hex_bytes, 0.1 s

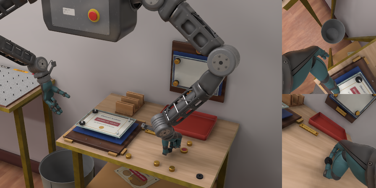R 137 1009 1353, 0 100 -1, 57 1 82, 11, tips 18 28 107, 18 64 108, 6 43 67, -10 40 59. L -360 931 1619, 78 50 -37, 45 -87 -21, 96, tips 15 12 123, 24 -106 124, 6 -106 125, -10 -41 66. Base. Camera 1025, 1 47 88, 100 -1 0

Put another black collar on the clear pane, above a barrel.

8B67D77287E88017C7FFF800800800800800800800800800800800800800800800800800800000800800800800800800800800800800800800800800800
